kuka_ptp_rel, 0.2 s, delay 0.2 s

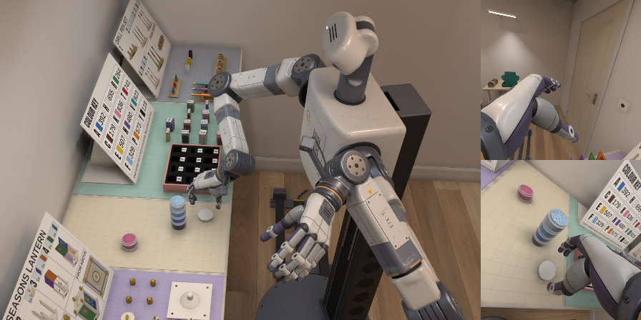R joints 52 40 -94 127 17 -103 116, 400 -146 873, -1 0 -100, 88 -48 0, 68, tips 15 5 124, 23 88 125, 6 88 125, -10 40 66, -22 39 60. L joints -33 85 88 143 46 -109 104, 374 466 1403, 81 18 -56, -10 -90 -43, 96, tips 15 12 123, 21 -106 124, 4 -106 125, -13 -107 122, -28 -104 102. Torso joints 777. Base. Camera 575 1041 2192, -17 -71 -69, -98 20 3

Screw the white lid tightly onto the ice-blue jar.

R: PTP_REL {A1 -0.02, A2 -0.01, A3 0.00, A4 -0.07, A5 -0.02, A6 0.05, A7 -0.02}
R: GRIP(67.8)
